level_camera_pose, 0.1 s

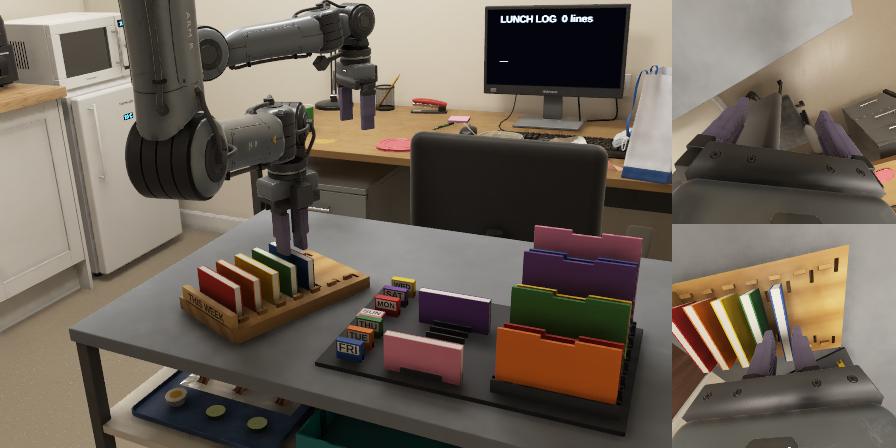R -94 476 1143, 0 100 0, 76 0 65, 25. L 31 362 1563, 0 100 0, -42 0 91, 94. Base. Camera 1410, -1 36 93, 100 4 0
R477619536500600500576500565025 L508591641500600500458500591094 B500500500

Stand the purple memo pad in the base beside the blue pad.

R481617530500600500573500568025
